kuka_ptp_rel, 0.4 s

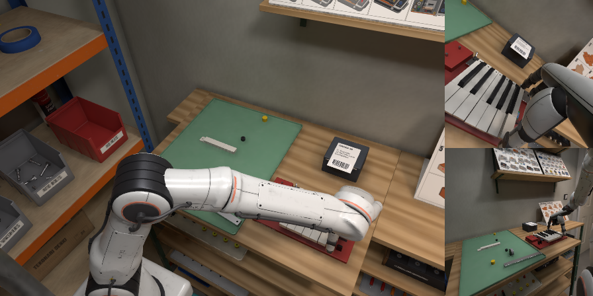R joints 58 19 99 30 54 -95, 486 -440 939, 3 0 -100, 100 -7 3, 94, tips 21 -11 176, 21 143 177, 9 64 89, -15 61 79, -31 60 72. Torso joints 443. Base. Camera -86 -450 1801, 58 38 -71, 47 -88 -9

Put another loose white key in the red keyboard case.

PTP_REL {A1 -0.06, A2 0.42, A3 0.39, A4 0.73, A5 -0.86, A6 -0.21}
GRIP(78.8)
